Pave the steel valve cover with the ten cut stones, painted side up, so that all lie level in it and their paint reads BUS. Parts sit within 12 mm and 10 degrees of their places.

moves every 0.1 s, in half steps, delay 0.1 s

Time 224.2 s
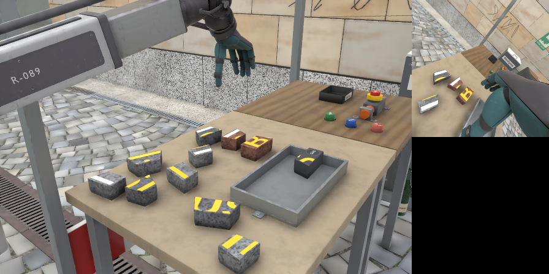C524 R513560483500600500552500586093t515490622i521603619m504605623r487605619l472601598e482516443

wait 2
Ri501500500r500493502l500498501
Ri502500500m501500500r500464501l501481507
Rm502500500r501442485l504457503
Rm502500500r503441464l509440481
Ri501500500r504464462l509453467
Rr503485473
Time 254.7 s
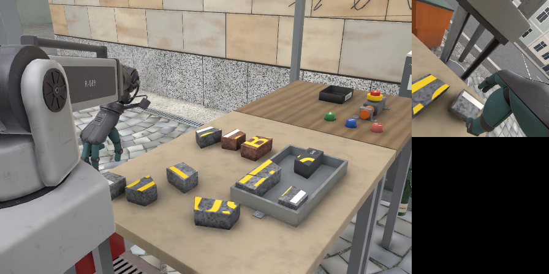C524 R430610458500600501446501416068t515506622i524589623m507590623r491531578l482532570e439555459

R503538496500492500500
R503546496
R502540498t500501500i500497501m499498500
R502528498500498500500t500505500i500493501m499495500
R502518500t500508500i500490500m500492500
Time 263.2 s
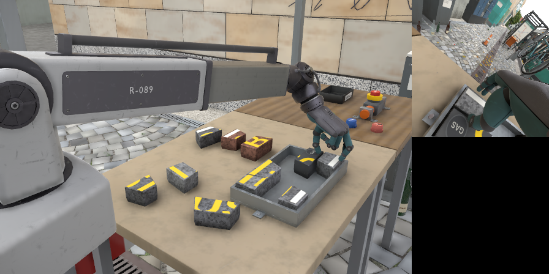C524 R583612475500600501580500440054t515512622i524582623m507581623r492528566l483531558e540558471

R458484529500460500500l500501509
R437494543500440500500t500498500i500501500r500501504l500501505
R418500557500422500500i500499500r499501503
R404500567500408500500r499501503l500501502
R399500570500402498500
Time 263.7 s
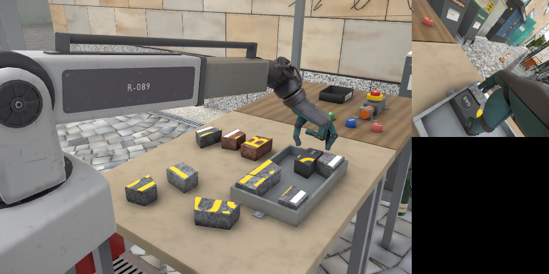C524 R567610486500600500599500487065t515507622i524588623m507587623r492530575l482532566e520556467

R397500572502400500500l500500504
R397500572502400500500r500500501
R398500572502400500500l500500502
R398500572502400502500
R398500572502400502500
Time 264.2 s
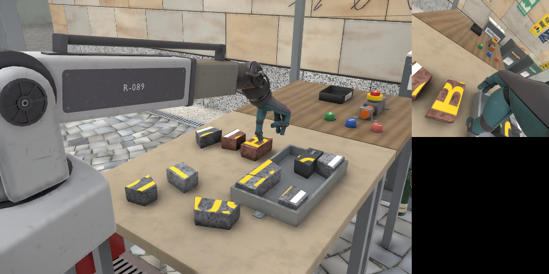C524 R540610504501600499571500571065t515507622i524587623m507587623r491531579l482532570e507555464

R398500572502400502500
R396500574502398502500
R398500572502400502500
R400500572501400504500l500500501
R407500568501408504500
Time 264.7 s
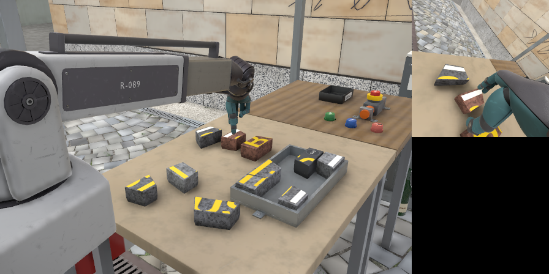C524 R513610523502600499487501599065t515507622i524587623m507587623r491531579l482532570e505556479

R424502557501424504500
R446502538501446504500
R467504524500466502500
R486502511500484502500
hold
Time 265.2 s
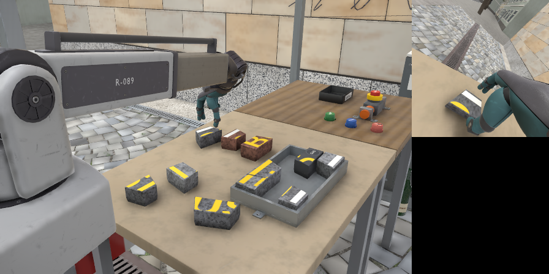C524 R497611534501600500439501579065t515507622i524587623m507587623r491531579l482532570e504557493

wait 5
R502500498
hold
hold
R502500500
R502504500
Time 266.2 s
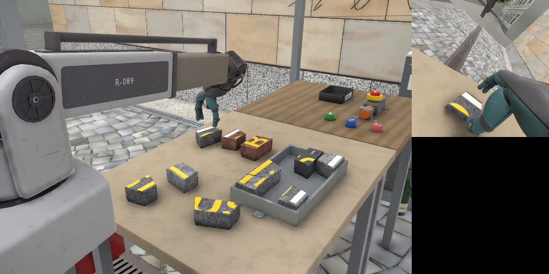C524 R497611534500600500438500579065t515507622i524587623m507587623r491531579l482532570e504557493

R502518502
R501534504500502500500
R501542504
R500540500t500502500i500498500m500498500
R500530500t500506500i500495500m500495500
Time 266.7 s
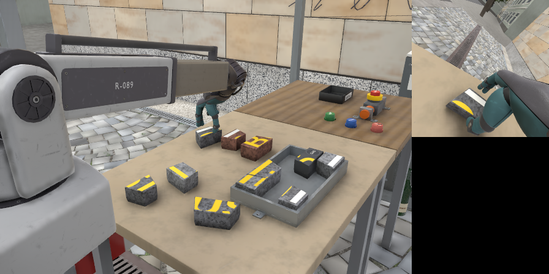C524 R497619535500600500439500579065t515507622i524587623m507587623r491531579l482532570e504564494

R502518500t500509500i500492500m500492500
Rt500511500i500490500m500490500
Ri500489500m500489500
R500500498t501500499i499498500m500497499
Rt501514497i499493500m499492498r500499496l501500498
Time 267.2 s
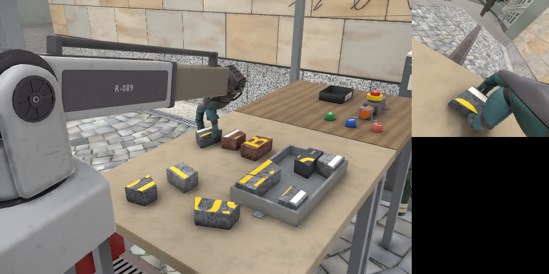C524 R497621535500600500439500579050t515513623i524579623m507579624r491531579l482532570e504566494

Rt503528493i498488499m499486496l501499496
Rt503531491i499485498m499484495r500499496l502499496
R502496500t503532490i499482497m499481494r500499496l502499496
R500480500t503532490r500499496l502500496
R502460498500502500500r500499496l501499496
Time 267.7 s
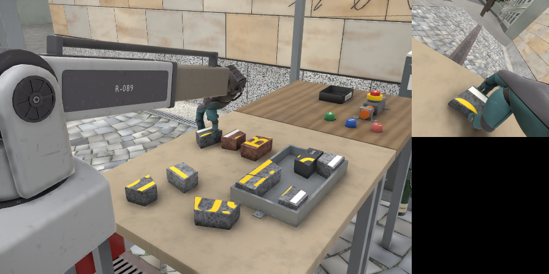C524 R497620535500600500439500579048t515515622i524578623m506578623r491530573l484531564e504565494

R510436492500510500500m500482495r500499496l501499496
R522422480500522500500r500499496l500500497
R541432459500544500500r500499496
R558452440500564500500r500499496l500501498
R574478425500580500500r500500496
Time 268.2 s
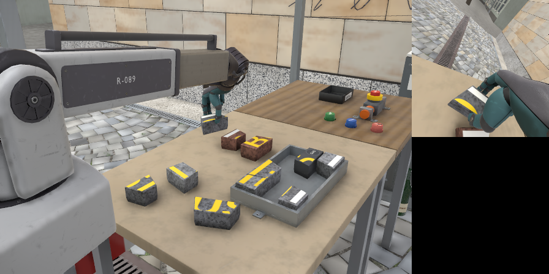C524 R505605527500600500466500594048t515515622i524578623m507578623r492528568l484530558e504552481

R586490415500594500500
R589496409502600500500
R589498409500598498500t502533490r500500497
R588498411500598498500
R591498410498600500500
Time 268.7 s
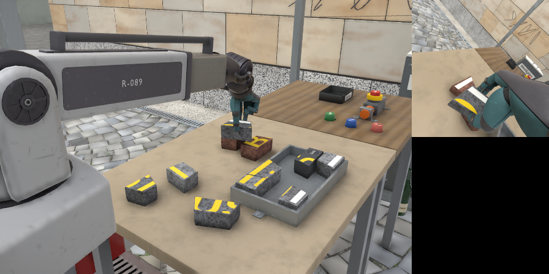C524 R527604504500600501550500586048t515515622i524578623m507578623r492528566l484531557e502551458

R589498409498600500500
R591498410498600498500
R590500412498600498500
R590500412498600500500
R590498412498598500500
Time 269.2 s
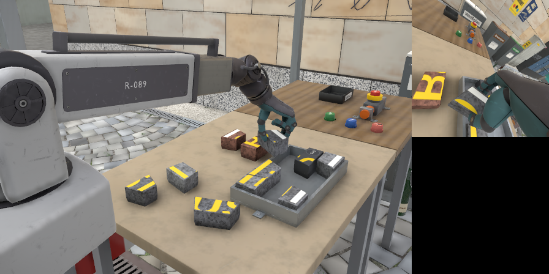C524 R550604480499600502599501513048t514515622i524577623m507578623r492528566l484531557e508551453

R588498413496598499500
R583502420496590499500
R570504434496576499500
R550504451496554499500
R530504469498534500500
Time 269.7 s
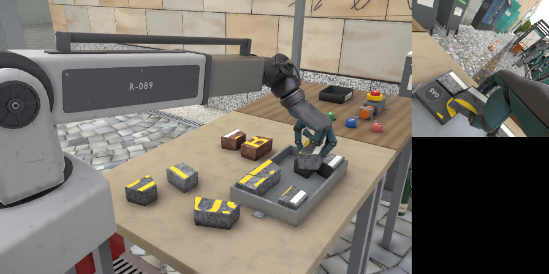C524 R569605461500600501583501444048t514515622i524577623m507578623r492528566l484531557e526552456

R515502487498516500500
R505500497
hold
hold
hold
R502502502t504533489r500501497
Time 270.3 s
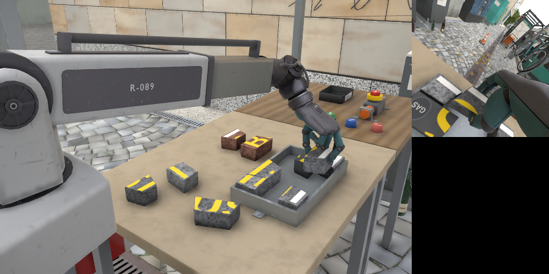C524 R571606459500600500579500438048t514515622i524577623m507578623r492528566l484531557e529552456

R502506502500498500500
R502508502500496500500
R500508502
R500508500
R500508500
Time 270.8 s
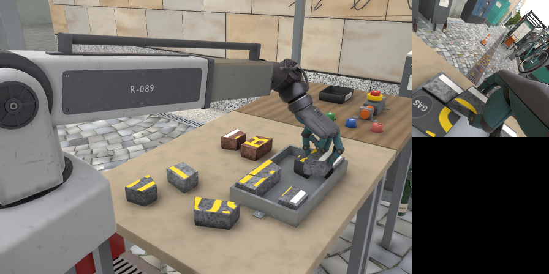C524 R571609459500600500580500440048t515515622i524578623m507578623r492529565l483531557e529555457

R500508500
R500508500
R500508500
R502508500
R502510500
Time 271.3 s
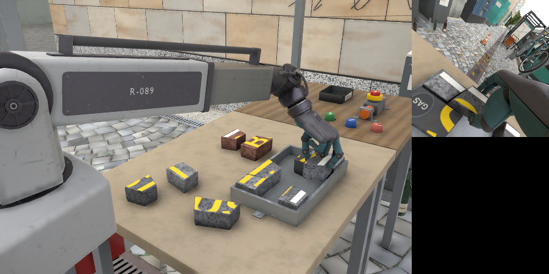C524 R571612459500600500580500440048t515515622i524578623m507578623r492529565l483531557e529557457

R500510500
R500508500
R502508500
R502508498
R502508498
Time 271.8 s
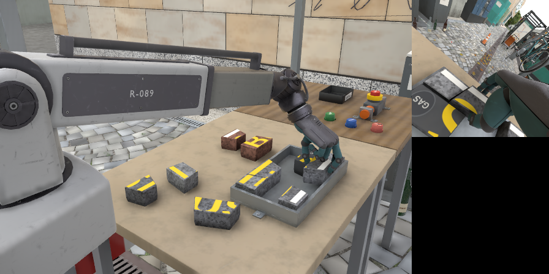C524 R571615459500600500580500440048t516515622i524578623m507578623r492529565l483531557e529560457

R502508498
R502508498t502532490
R502508498
R502510498
R502510498
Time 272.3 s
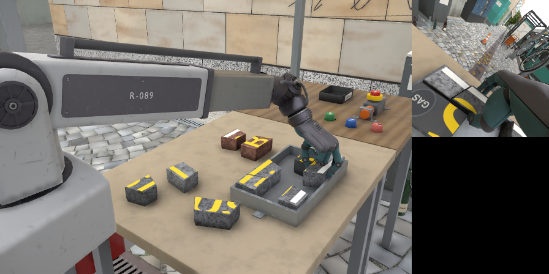C524 R572618459500600500580500440048t516515622i524578623m507577623r492529565l483531557e529563457

R502506500
R502502500
Rt500532490m499483496
hold
R502502500t500527493i499486498m500487496l501500500
Rt500510499i500495500m500495499r500500499l500500501
Rt501500500i500501500m500501500r500500501l500500501
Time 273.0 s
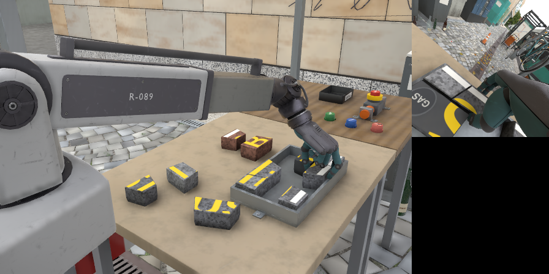C524 R572619459500600500580500439049t516514623i524577623m506577623r492529564l483531556e529564457

R502500500t501500500r500500501l500500501
R502496500i500501500r500500499
R502486500t500501499i500501500m500501500r500500499
R500472500t500499499i500503500m500503500
R495460507t500496499i500506500m500506500r500500502l500500502
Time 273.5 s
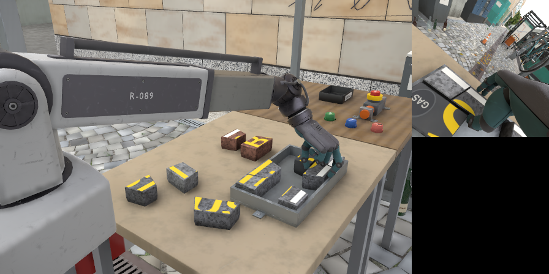C524 R572616459500600500580500440053t516512622i524580623m506579623r492529565l483531557e529561456

R486458520i500507500m500507500r499501505l500499505
R470470541t499498500i500504500r499501505l500501509
R451488564500502500500m500502500l500501508
R435498585t499501500r500501503l500501503
R423500601t500501500r500501503l500501502
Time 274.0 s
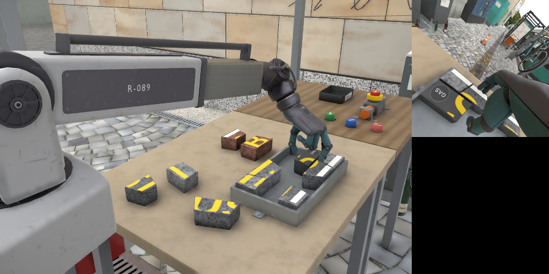C524 R562610472501600500579500439063t515508622i524586623m506586623r492530573l482531565e521556468

R420500607r500501503l500501502
R418502606r500501503l500501502
R418502606502502502500r500501503l500501502
R418500606l500500504
R418500606l500500504
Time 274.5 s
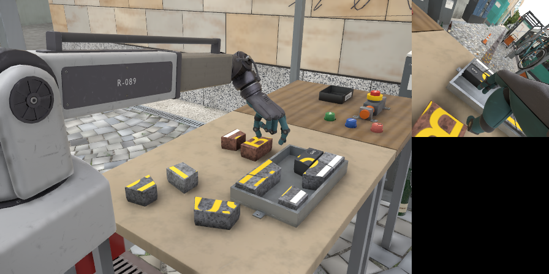C524 R540610500500600500579500438062t515509622i524586623m506586623r492532577l482532568e503556493

R421500605500502500500
R426502598
R439504582
R456504559
R473504535
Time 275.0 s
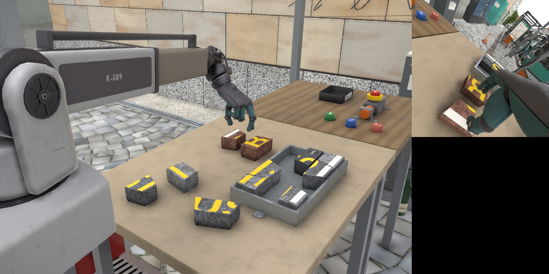C524 R522610524501600500578499437062t515509622i524586623m506586623r492532578l482532570e488557515

R489502516
hold
hold
R502518498
R500538498500502500500
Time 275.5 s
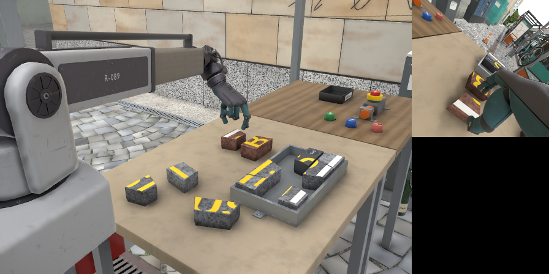C524 R520612526501600500578500437062t515509622i524586623m506586623r492532578l482532570e487558517

R500546498
R502540498t500501500i500499500m500498500
R502528498t500504500i500495500m500495500
R502518498t500508500i500492500m500492500
R502508500t500510500i500490500m500490500
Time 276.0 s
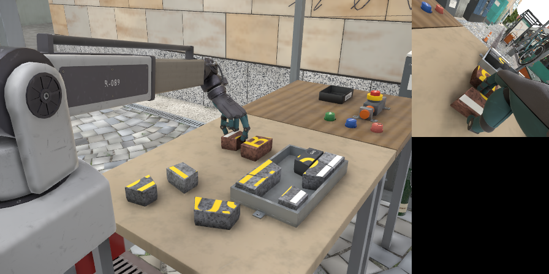C524 R520621525501600500577500437053t515513622i524581623m506581623r492532578l482532570e487566517

Rt500509500i500489500m500489500
Rt500496500i500498500m500499500
Rt501509498i499495499m500494498r500499498l501500499
Rt502523494i498489498m499488496r500499496l501499496
Rt503532491i498484498m499484495l502499496
R500496500r500499496l502499496
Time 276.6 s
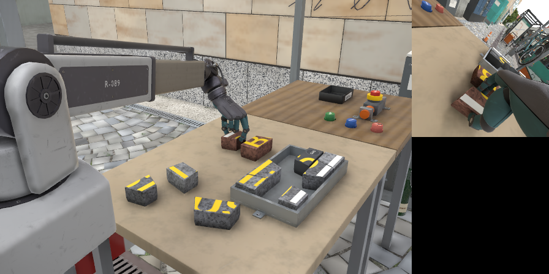C524 R520621525501600500577500437046t515516622i524577623m506577623r492531576l482531568e487566517

R500482498t502532490i499481497m500481494r500499496l502500496
R503462496500498502500r500499496l501499496
R509440487500486500500r500499496l501499496
R513426474500472500500t502533490r500499496l500500496
R521432453500452500500r500499496
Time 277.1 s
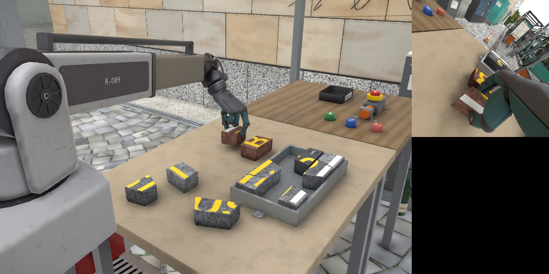C524 R521613524500600500582500442045t515516622i524576623m507576623r492530570l484530561e487557512

R530452439500432500500t503533489r500499496
R537474424500418500500r500499496l500501498
R540488418502408500500
R541496416502406500500r500500497
R541498414500406498500
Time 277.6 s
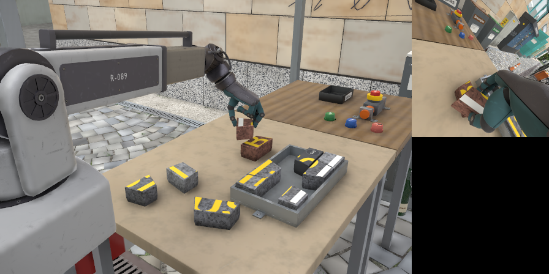C524 R529604506499600500600501507045t515516622i525576623m507576623r492528565l483531557e492551475

R541500416500406498500
R540500418502408500500
R540498420502412500500
R542498420502414500500
R541498422502412500500
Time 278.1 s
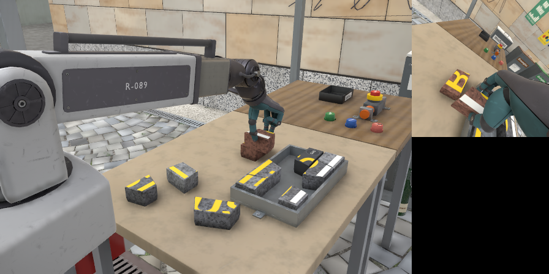C524 R539604485500600499561500579045t515516622i525576623m507576623r492529565l483531557e510550441

R542498420502408500500
R542498419500406500500
R543498417500404500500
R542498419500404502500
R540498420500406502500
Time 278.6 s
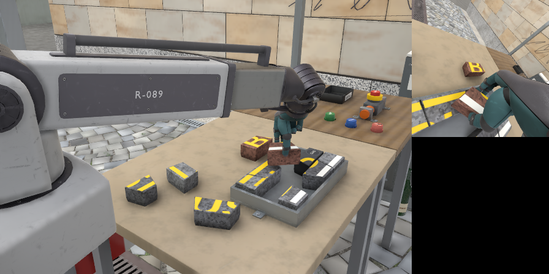C524 R550604463502600501481500598045t515516622i525576623m507576623r492529565l483531557e540551423

R537500426497414504500
R533504437497426504500
R525506454498444502500t504533489r499500498
R516506470498464502500
R507502485498480502500
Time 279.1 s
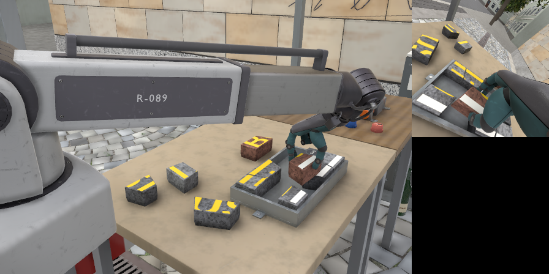C524 R558606446501600501425500566045t515516622i525576623m507576623r492528564l483531557e559552420

hold
R500498500
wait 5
R500498502
hold
hold
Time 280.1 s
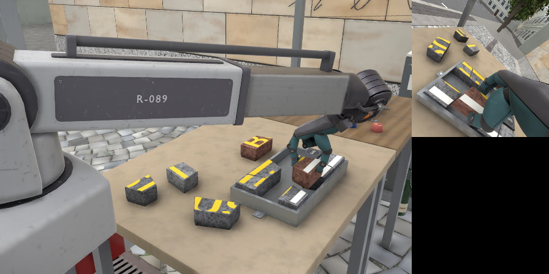C524 R558606445500600501421500562045t516516622i525576623m507576623r492528564l483531557e560553421

hold
R500500502
R501504504
R503506505
R504508503
R502510500
R502510500
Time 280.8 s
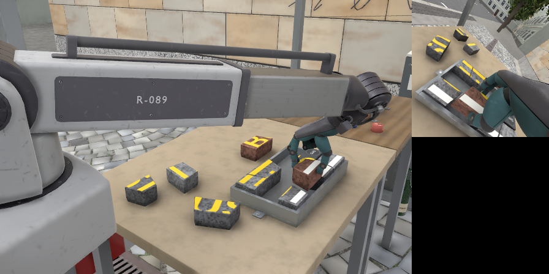C524 R559608446500600501421500562045t516516622i525576623m507576623r492528564l483531557e560555422

R500508502
R500508502
R500508502
R500508500
R500508500
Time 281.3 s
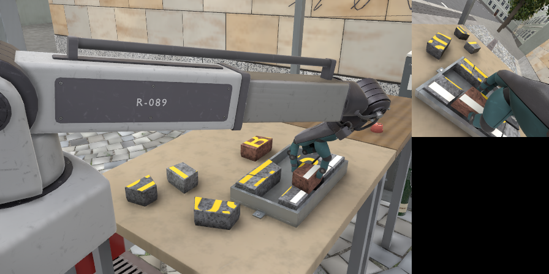C524 R559611446500600501421500562045t516516622i525576623m507576623r492528564l483531557e560557422

R502508500
R502510500
R500510500
R500508498
R500508498
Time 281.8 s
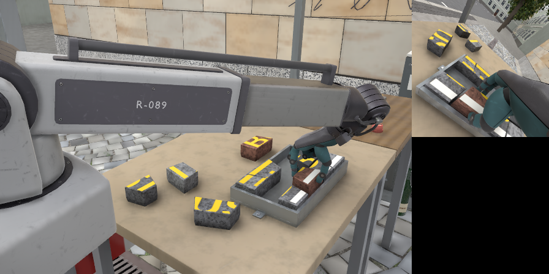C524 R559615446500600501421500562045t516516622i525576623m507576623r492528564l483531557e561560421

R500508500
R500508500
R500508500
R502510500
R502510500
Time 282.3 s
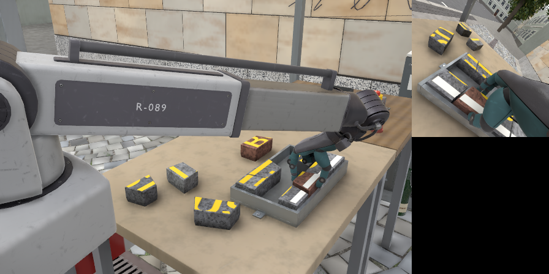C524 R559618445500600501421500562045t516516622i525576623m507576623r492528564l483531557e561563421

R500508498
hold
R500498502
hold
hold
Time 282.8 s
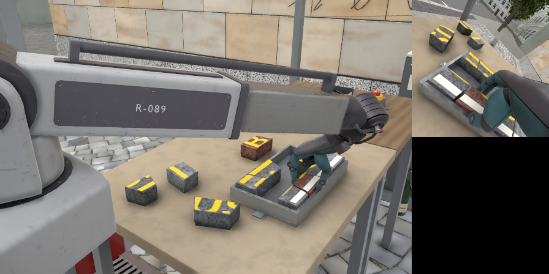C524 R559619445501600500421500562045t516516622i525576623m507576623r492528564l483531557e561563421

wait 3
R500498500t502521495i498489498m499489497r500500499
Rt500504500i500498500m500498500r500500499
R500496500t500499500i500501500m500501500r499500500
R500494500r499500500
R500482500r500500499
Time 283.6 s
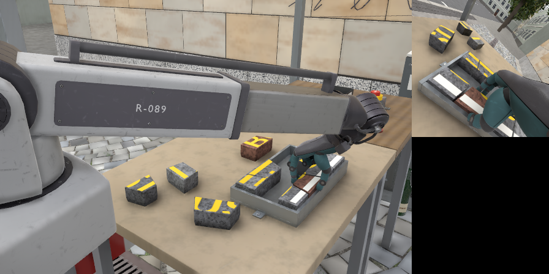C524 R559618445500600501421500562049t515514622i524577623m507578623r492528565l483531557e561563421

R500470502t500500499i500501500m500501500r500500499
R491460504500496500500t500497500i500503500m500504500
R476460508500490500500t500494500i500507500m500507500r500500504l500499505
R450474515500476500500t500493500i500509500m500509500r500502509l500499507
R424488522500464500500t500494500i499508500m500508500l500500506
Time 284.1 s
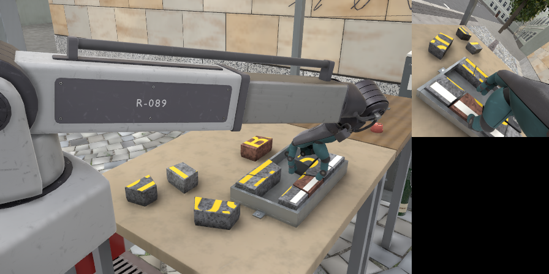C524 R556610446501600501418500557058t516510622i524582623m507583623r492528567l482531559e556556424

R399498529498452500500r500501505l500501504
R381500534498444502500t499499500m500502500r499501505l500502507
R375500537500440502500
R370500538500438502500l500500504
R371500536500438502500r500501501l500501502
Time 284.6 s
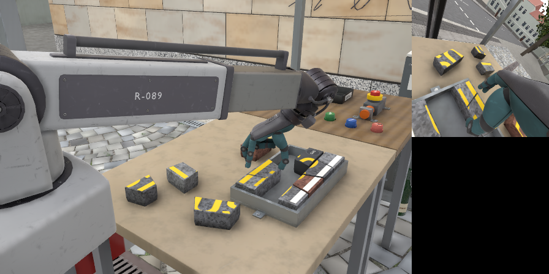C524 R527609454501600501401501513069t515506622i524589623m507589623r491531578l482532569e531555442

R373500537500440502500l500501502
R370502538500440500500
R375502537500440500500l500500501
R386502531500446502500
R405504527500454502500
